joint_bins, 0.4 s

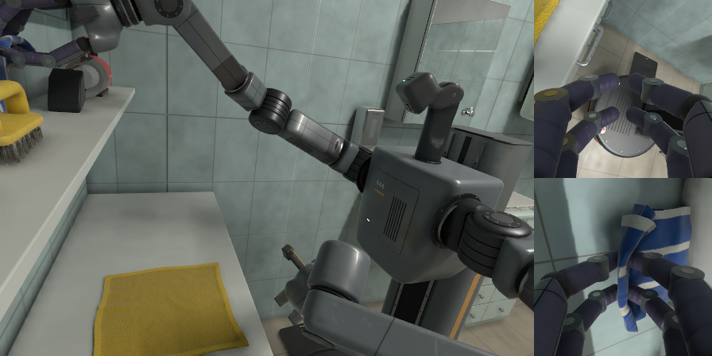R joints 113 11 -63 41 -131 68 27, 924 -64 1428, 92 -1 -40, -40 0 -92, 0, tips 22 -10 177, 22 9 177, -22 9 177, -22 -10 177. L joints 82 82 -88 127 -58 66 -117, 395 92 958, -14 -63 -76, -87 -30 40, 8, tips 22 14 176, 22 -14 176, -22 -13 176, -22 13 176. Torso joints 553. Camera 690 588 1445, -32 -88 -35, -95 30 11

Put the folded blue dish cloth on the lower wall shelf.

123 141 127 155 139 158 136 0 128 128 128 128 128 128 128 128 128 128 128 128 128 128 128 128 128 128 127 15 128 128 128 128 128 128 128 128 128 128 128 128 128
